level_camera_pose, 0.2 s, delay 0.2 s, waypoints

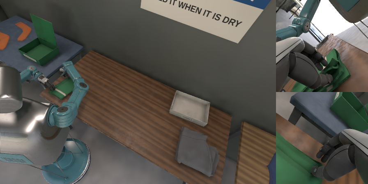R -568 1129 926, 4 100 -3, -79 5 61, 21, tips 15 29 124, 21 65 125, 4 65 125. L -654 1132 783, 51 81 -28, -71 58 40, 20, tips 15 -29 124, 21 -64 125, 4 -64 125. Base. Camera 1166, 8 81 57, 100 -10 0
R358782481504600497421505561021t500500500i500500500m500500500 L337783446551581472429558540020t500500500i500500500m500500500 B500500500

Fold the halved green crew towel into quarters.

R354779484499600501421498562027t500498500i500502500m500503500 L331780449542588479421547539025t500503500i500498500m500498500
